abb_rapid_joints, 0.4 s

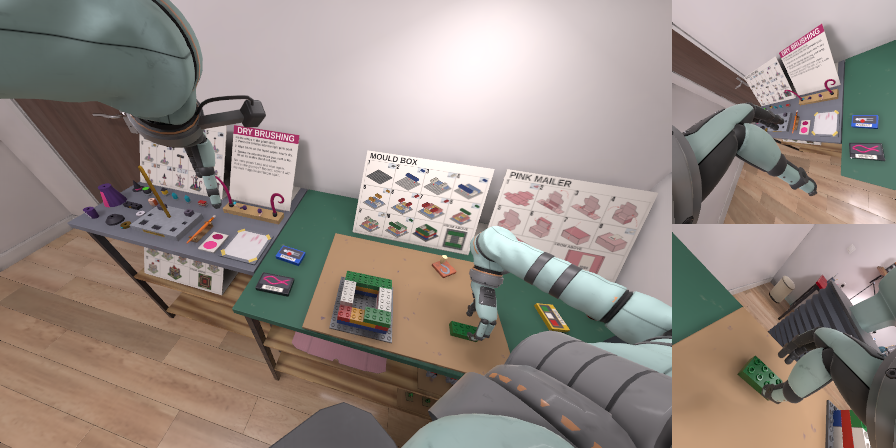R joints -35 68 23 109 148 -134 -85, 139 -485 64, -1 2 -100, -71 71 2, 43, tips 13 11 104, 18 67 105, 3 67 105. L joints 133 37 -92 94 119 -91 112, 475 -44 397, 0 0 -100, -100 0 0, 81, tips 13 10 103, 18 -89 104, 3 -90 105. Torso joints 264. Base. Camera 120 -48 598, 62 -41 -67, -52 -85 5
T_ROB_R: MoveAbsJ [-34.9,67.6,22.8,109.5,147.5,-133.8,-84.7], vmax, fine, tool0;
T_ROB_R: g_MoveTo 43.1;
T_ROB_R: Set_thumb [12.5,11.2,104.1];
T_ROB_R: Set_index [18.0,66.8,105.3];
T_ROB_R: Set_middle [3.3,67.0,104.9];
T_ROB_L: MoveAbsJ [132.7,37.5,-91.6,94.4,118.6,-90.6,112.4], vmax, fine, tool0;
T_ROB_L: g_MoveTo 80.6;
T_ROB_L: Set_thumb [12.7,10.3,103.3];
T_ROB_L: Set_index [17.8,-89.0,104.3];
T_ROB_L: Set_middle [3.5,-89.5,105.3];
Set_torso [263.8];
Set_base [0.0,0.0,0.0];

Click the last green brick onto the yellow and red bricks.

T_ROB_R: MoveAbsJ [-35.4,66.4,23.2,109.5,145.7,-134.0,-85.3], vmax, fine, tool0;
T_ROB_R: g_MoveTo 43.8;
T_ROB_R: Set_thumb [12.7,11.1,104.0];
T_ROB_R: Set_index [18.0,67.0,105.3];
T_ROB_R: Set_middle [3.3,66.6,104.9];
T_ROB_L: MoveAbsJ [132.7,37.4,-91.6,94.4,118.7,-90.6,112.4], vmax, fine, tool0;
